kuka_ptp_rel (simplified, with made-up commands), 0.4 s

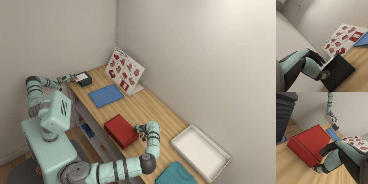R joints 98 55 -98 81 157 -59 -55, 544 -122 920, 0 0 -100, -6 100 0, 37, tips 13 14 105, 18 64 105, 4 64 105. L joints 26 91 -75 61 61 67 13, 456 681 877, 77 0 -64, -64 0 -77, 25, tips 13 -21 104, 18 -58 105, 4 -58 105. Torso joints 220. Base. Camera 14 -565 2012, 51 49 -70, 76 -64 11

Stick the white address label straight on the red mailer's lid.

R: GRIP(37.7)
L: PTP_REL {A1 1.04, A2 -0.85, A3 0.21, A4 -1.34, A5 -0.59, A6 -1.17, A7 1.15}
L: GRIP(24.7)
